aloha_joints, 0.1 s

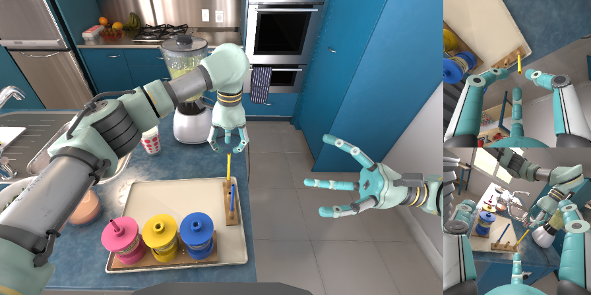R joints 3 49 6 116 153 -74 48, 393 -212 292, 21 98 1, 98 -21 0, 142, tips 0 -82 146, 71 41 147, -71 41 146. L joints 85 3 -74 65 125 -129 -74, 569 -21 221, -1 0 -100, 100 -1 -1, 34, tips 0 25 147, 22 -12 147, -22 -13 147. Torso joints 504. Base. Head 0 43. Camera 110 -4 644, 73 0 -68, 0 -100 0
[1.486, 0.047, -1.287, 1.141, 2.178, -2.244, -1.287, 0.24, 0.000, 0.025, 0.147, 0.022, -0.012, 0.147, -0.022, -0.013, 0.147, 0.057, 0.862, 0.104, 2.031, 2.670, -1.298, 0.833, 1.00, 0.000, -0.082, 0.146, 0.071, 0.041, 0.147, -0.071, 0.041, 0.146, 0.504, 0.000, 0.000, 0.000, 0.001, 0.750]

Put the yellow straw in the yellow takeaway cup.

[1.458, 0.031, -1.274, 1.116, 2.121, -2.222, -1.319, 0.24, 0.000, 0.025, 0.147, 0.021, -0.012, 0.147, -0.021, -0.013, 0.147, 0.059, 0.861, 0.102, 2.035, 2.666, -1.295, 0.835, 1.00, 0.000, -0.081, 0.147, 0.071, 0.041, 0.147, -0.071, 0.041, 0.146, 0.504, 0.000, 0.000, 0.000, 0.001, 0.750]
